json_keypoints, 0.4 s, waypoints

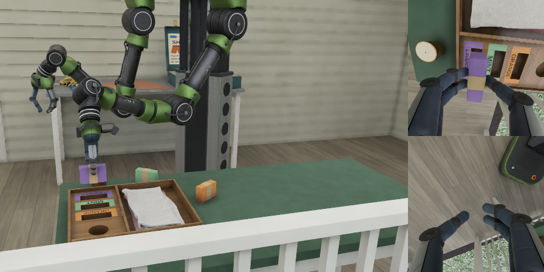R 422 -450 206, 0 0 -100, -45 89 0, 23, tips 0 -20 145, 12 19 147, -12 19 147. L 638 77 131, 0 0 -100, 62 78 0, 23, tips 0 21 145, 12 -19 146, -12 -19 146. Base. Camera 1410 968 575, -81 -51 -28, -54 84 3
{"right": {"points": [422.0, -449.8, 325.7, 431.9, -468.9, 205.8, 412.7, -430.7, 205.7], "thumb": [0.0, -20.4, 145.4], "index": [11.5, 19.4, 146.6], "middle": [-11.5, 19.3, 146.6]}, "left": {"points": [638.4, 77.1, 250.9, 651.8, 94.5, 131.0, 624.8, 60.5, 130.9], "thumb": [0.0, 21.1, 145.3], "index": [11.5, -19.4, 146.2], "middle": [-11.5, -19.4, 146.3]}, "base": [0.0, 0.0, 0.000]}

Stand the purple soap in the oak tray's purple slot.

{"right": {"points": [425.5, -452.7, 323.2, 434.9, -471.5, 203.2, 415.9, -433.6, 203.3], "thumb": [0.0, -20.2, 145.4], "index": [11.5, 19.3, 146.6], "middle": [-11.5, 19.0, 146.5]}, "left": {"points": [641.4, 74.5, 249.6, 650.1, 86.1, 129.6, 632.1, 63.4, 129.6], "thumb": [0.0, 12.5, 142.9], "index": [11.5, -12.1, 144.5], "middle": [-11.5, -11.0, 143.6]}, "base": [-0.3, 0.7, 0.000]}
